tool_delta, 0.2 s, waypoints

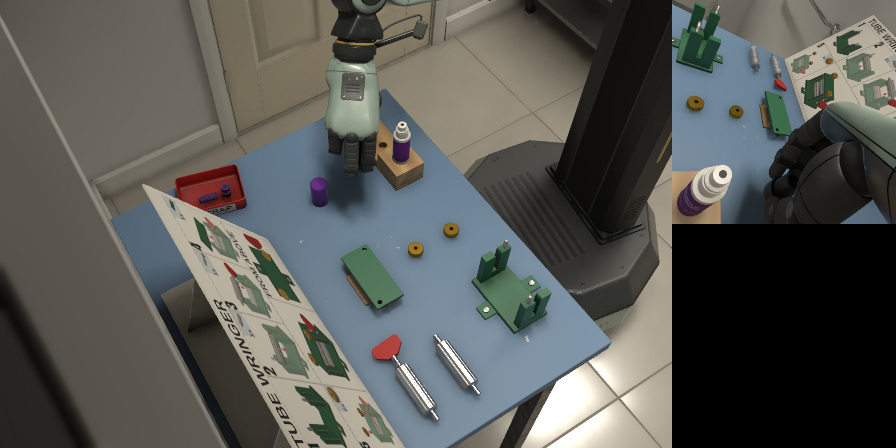R 1 943 766, -6 100 0, -8 0 -100, 19, tips 20 35 148, 31 72 150, 8 74 149, -13 51 68. Base. Camera 1036, -3 83 56, 100 4 0

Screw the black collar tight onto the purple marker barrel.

R510496470498496474485t502521494i498490497m499490496r500500500 B500500500
